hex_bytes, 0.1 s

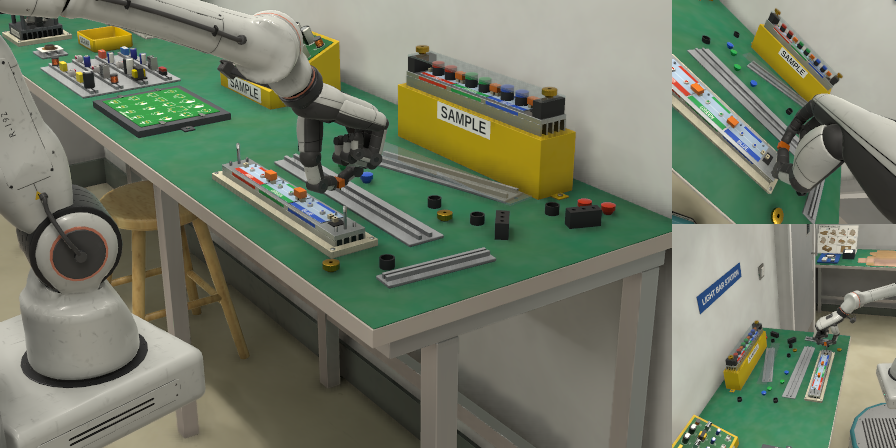R -10 603 1539, 4 100 2, 72 -4 69, 0, tips 24 51 154, 26 81 156, 9 64 89, -14 61 79, -31 59 72. Base. Camera 688, -1 39 92, 100 3 0

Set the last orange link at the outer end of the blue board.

8237F48718017F689BFF2800800800800800800800800800800800800800800800800800800
